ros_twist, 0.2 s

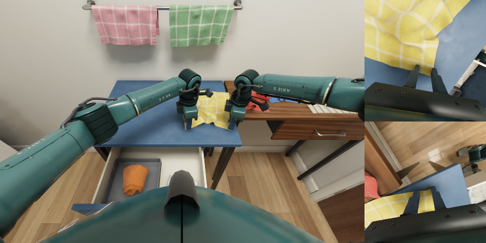R 531 -209 188, 1 0 -100, -97 23 -1, 30. L 533 -25 188, 0 0 -100, -99 -17 0, 30. Base. Head 0 48. Camera 107 0 672, 67 0 -74, 0 -100 0

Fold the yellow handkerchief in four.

right_twist: {linear: {x: 0.000, y: 0.000, z: -0.007}, angular: {x: 0.00, y: 0.00, z: 0.00}}
right_gripper: {position: 0.030}
left_twist: {linear: {x: 0.000, y: 0.000, z: -0.004}, angular: {x: 0.00, y: 0.00, z: 0.00}}
left_gripper: {position: 0.030}
cmd_vel: {linear: {x: 0.000, y: 0.000}, angular: {z: 0.00}}
head: {pan: 0.00, tilt: 0.00}
